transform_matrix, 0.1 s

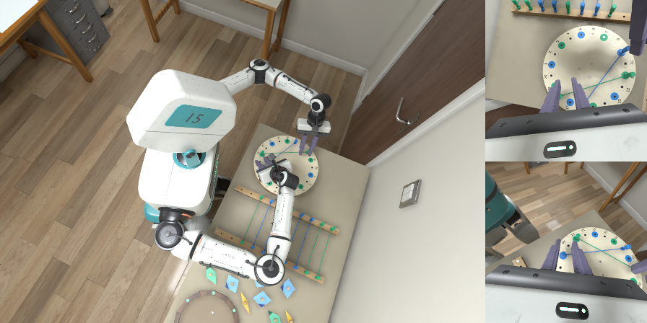R 321 130 93, -32 55 -77, 85 53 2, 29. L 510 199 95, 3 -39 -92, -100 0 -3, 28. Base. Camera 235 -307 1184, 0 36 -93, 99 11 5
right matrix: -0.418 0.851 -0.319 0.321 0.652 0.525 0.547 0.130 0.633 0.021 -0.774 0.093; gripper: 0.029
left matrix: -0.014 -0.999 0.029 0.510 -0.921 0.002 -0.391 0.199 0.390 -0.032 -0.920 0.095; gripper: 0.028
base: 0.000 0.000 0.000

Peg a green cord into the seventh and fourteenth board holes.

right matrix: -0.453 0.826 -0.336 0.315 0.651 0.564 0.508 0.077 0.609 0.011 -0.793 0.094
left matrix: -0.011 -1.000 0.020 0.484 -0.920 0.002 -0.391 0.167 0.391 -0.023 -0.920 0.095
